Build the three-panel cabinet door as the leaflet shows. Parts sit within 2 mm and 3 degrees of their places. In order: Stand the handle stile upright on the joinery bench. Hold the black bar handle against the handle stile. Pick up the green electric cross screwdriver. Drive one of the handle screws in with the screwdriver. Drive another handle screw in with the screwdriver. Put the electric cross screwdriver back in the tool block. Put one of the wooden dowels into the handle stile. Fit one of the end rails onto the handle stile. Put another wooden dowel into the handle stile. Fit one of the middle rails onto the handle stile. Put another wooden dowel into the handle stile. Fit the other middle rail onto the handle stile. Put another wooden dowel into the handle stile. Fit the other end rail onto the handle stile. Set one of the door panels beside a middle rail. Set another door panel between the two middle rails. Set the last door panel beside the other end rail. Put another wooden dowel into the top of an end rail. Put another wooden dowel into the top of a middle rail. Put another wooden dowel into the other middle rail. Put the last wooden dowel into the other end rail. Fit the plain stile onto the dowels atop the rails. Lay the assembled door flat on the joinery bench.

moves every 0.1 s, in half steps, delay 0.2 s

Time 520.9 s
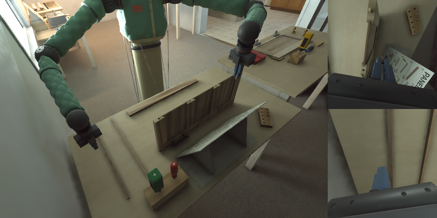C544 R400680362500600500573500568000e328597462 L583623427500600499560499420006e635578544

L416520497e469516452
L444540499e478518470
L468544501500500500500
L486534503
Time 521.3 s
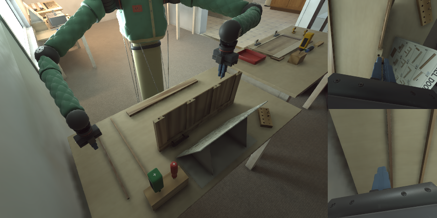C544 R400680362500600500573500568000e328597462 L565622426500600500560500420006e630580534

L496520501
L501510502
hold
hold
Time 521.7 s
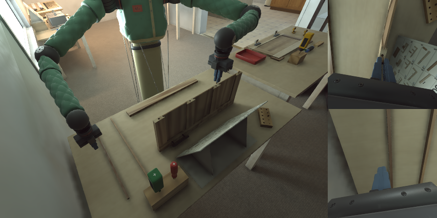C544 R400680362500600500573500568000e328597462 L561629426500600500560500420006e628583532

hold
hold
hold
L501500504
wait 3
L499504503
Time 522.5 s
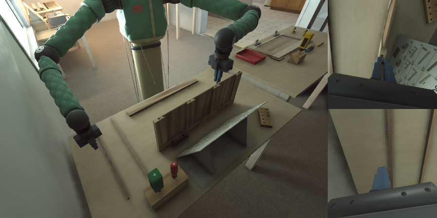C544 R400680362500600500573500568000e328597462 L561629426500600500560500420006e628583533

L501506502
L501510502
L501512502
L499516503
L501516502
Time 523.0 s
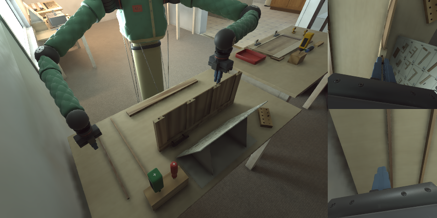C544 R400680362500600500573500568000e328597462 L561630426500600500560500420006e628584533

L501516502
L501512502
L500510504
L501510504
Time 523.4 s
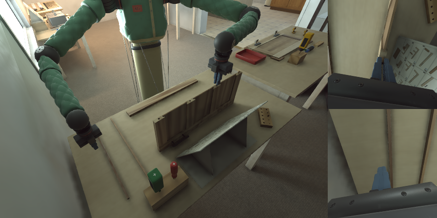C544 R400680362500600500573500568000e328597462 L561633426500600500560500420006e628585533

hold
hold
L501508504
hold
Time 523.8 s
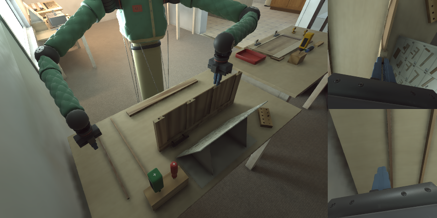C544 R400680362500600500573500568000e328597462 L561634426500600500560500420006e628585533

L501500502
hold
hold
hold
L501500504500500500511
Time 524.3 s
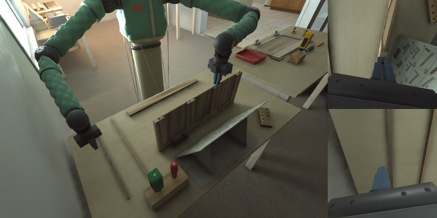C544 R400680362500600500573500568000e328597462 L561634425500600500560500420006e628585533

hold
hold
hold
hold
L499500503
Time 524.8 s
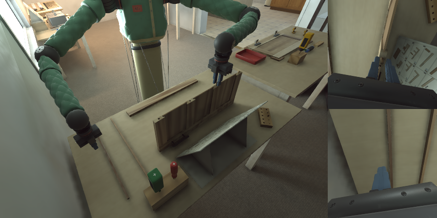C544 R400680362500600500573500568000e328597462 L562634426500600500560500420017e628585533

L500496504
L501488504
L501480504
L501480502
L501482502
hold
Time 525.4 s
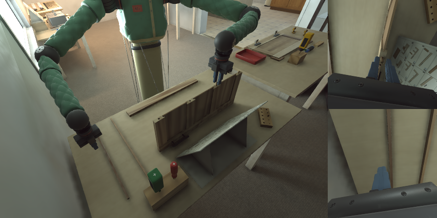C544 R400680362500600500573500568000e328597462 L562632426500600500560500420017e628584533

L499496503
hold
hold
L501500502500500500483
hold
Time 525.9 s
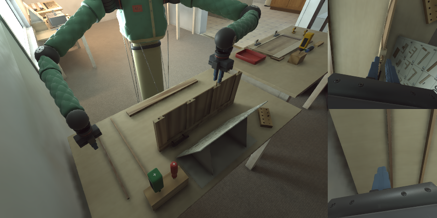C544 R400680362500600500573500568000e328597462 L562629426500600500560500420017e628583533

hold
hold
hold
L499504503
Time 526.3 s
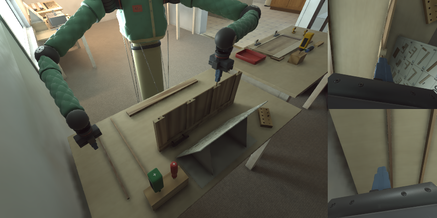C544 R400680362500600500573500568000e328597462 L562629426500600500560500420000e628583533

L499508503
L499516503
L501522502
L501526502
L501532504
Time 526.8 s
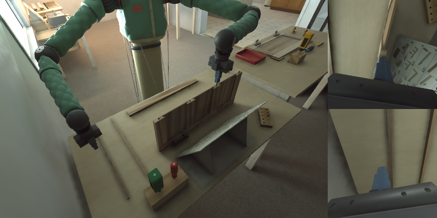C544 R400680362500600500573500568000e328597462 L562631426500600500560500420000e628584533

L501532504
L501532502
hold
L500528504
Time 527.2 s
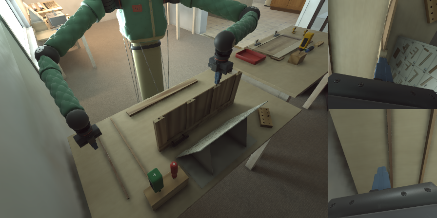C544 R400680362500600500573500568000e329597462 L562633426500600499560500420000e628585533

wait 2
L501520504
L501510504
L501490504
L500470504
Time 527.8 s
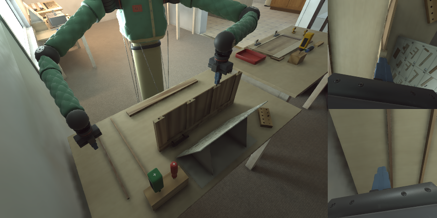C544 R400680362500600500573500568000e329597462 L562633426500600500560500420000e628585533

L500458504
L500464504
L499480503
hold
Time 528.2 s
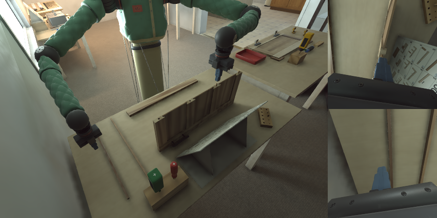C544 R400680362500600500573500568000e328597462 L562627426500600500560500420000e628584533

hold
hold
L516498503500500500522
L535494502e507490508
L565490502e517484522
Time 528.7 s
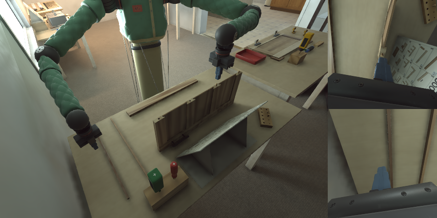C544 R400680362500600500573500568000e328597462 L562625426500600500560500420000e628583532

L588490502e520486531
L607496501e522486537
L613502501
L611516501
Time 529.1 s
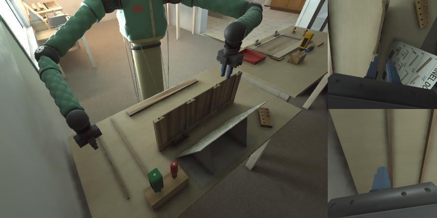C544 R400680362500600500573500568000e328597462 L573624426500600500560500420022e632580537

L611526500
L604542500
L601554501
L594566501e504512516
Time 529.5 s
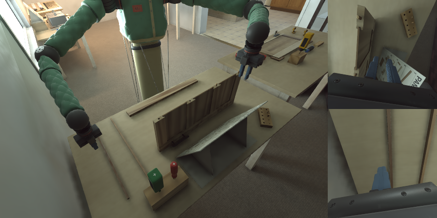C544 R400680362500600500573500568000e328597462 L597626425500600500559500420022e636578545

L588574502e501512508
L579582501
L571588501
L566594501
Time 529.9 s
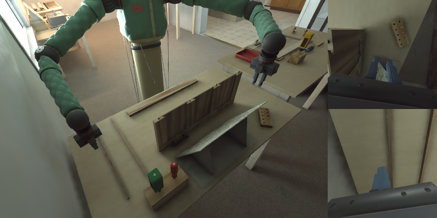C544 R400680362500600500573500568000e328597462 L616639425500600500559501420022e637580550

L565598502
L560596501
L559594499
L558590500e481530477
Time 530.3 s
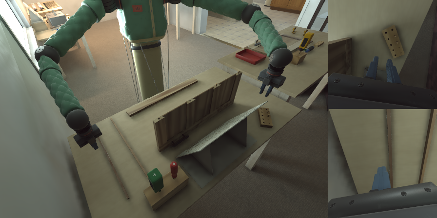C544 R400680362500600500573500568000e328597462 L631658425500600500560501420022e636586550

L558584500e479528478
L543562501e482522479
L529540502
L515518501
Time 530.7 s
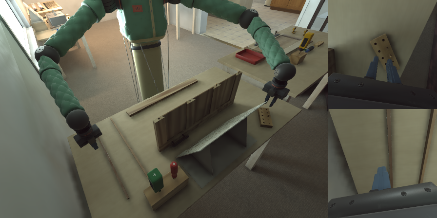C544 R400680362500600500573500568000e328597462 L644677425500600500560500420022e633593547

L503504501
hold
hold
hold
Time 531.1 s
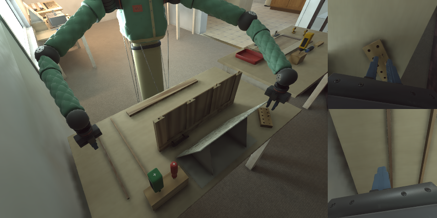C544 R400680362500600500573500568000e328597462 L648682425500600500560500420022e631595546

hold
L498500501
L496500500
hold
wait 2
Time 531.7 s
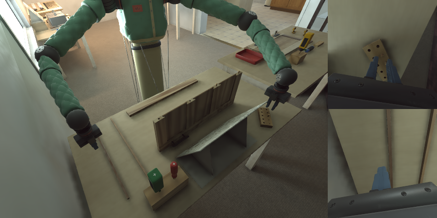C544 R400680362500600500573500568000e328597462 L647682425500600500560500420022e631595546

L499504503
L499512503
L499522503
L499530503
L499534503
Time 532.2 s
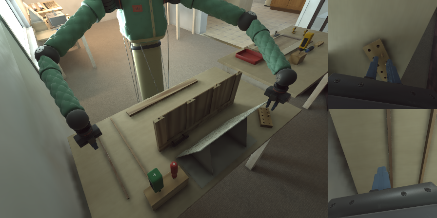C544 R400680362500600500573500568000e328597462 L647683424500600500560500420022e631595546

L499534503
L501526502
L498516501
L499508503
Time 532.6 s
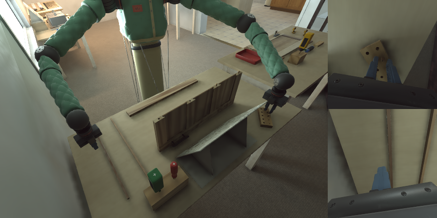C544 R400680362500600500573500568000e328597462 L647690425500600500560500420022e629598544

hold
hold
hold
L498500501500498500478
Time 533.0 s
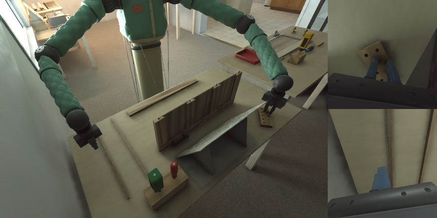C544 R400680362500600500573500568000e328597462 L647692425500600500560500420022e629599544

hold
hold
hold
hold
hold
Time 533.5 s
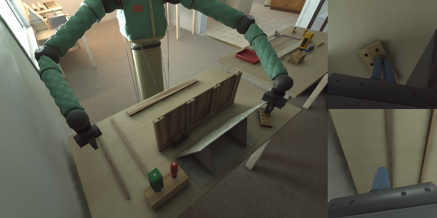C544 R400680362500600500573500568000e328597462 L647692424500600500560500420006e629599544

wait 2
L499498503
L499490503
L498478501
L489458498
L473442495
L452430492e508474499
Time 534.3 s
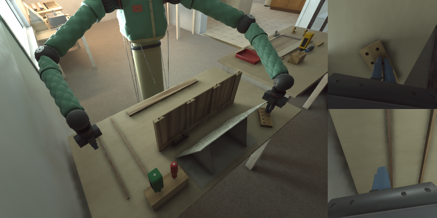C544 R400680362500600500573500568000e328597462 L647689424500600500560500420006e629598544

L434426488e507472495
L420426487e502476489
L415426483
L412428481
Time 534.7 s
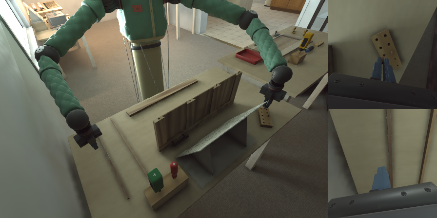C544 R400680362500600500573500568000e328597462 L636675422500600500560500420006e632593546

L410430482
L408434483
L408436483e488486468
L408436481e486484462
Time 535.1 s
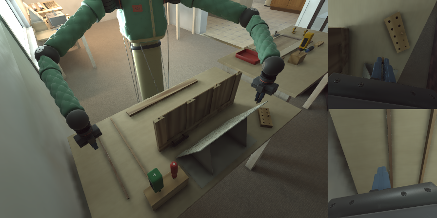C544 R400680362500600500573500568000e328597462 L618660418500600500560500420006e632589544

L408436483e483486459
L404436482e480488456
L403438480
L406442482
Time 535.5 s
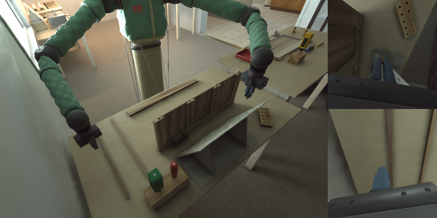C544 R400680362500600500573500568000e328597462 L599647414500600500560500420006e630586538

L401442481
L401444481
L401448479
L399450480e461488440
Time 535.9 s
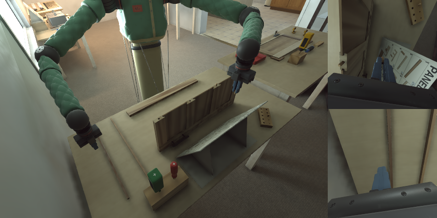C544 R400680362500600500573500568000e328597462 L580635410500600500560500420006e626584529

L398454482e459486441
L397458481e454490438
L396466479e446496435
L392474478e442498434
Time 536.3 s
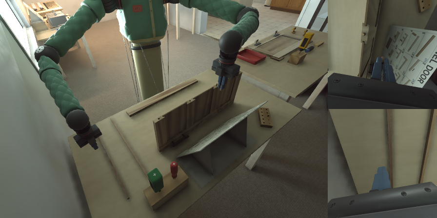C544 R400680362500600500573500568000e328597462 L559624405500600500560500420006e619581518

L394484479
L399504482
L410522482498502501500
L431538487
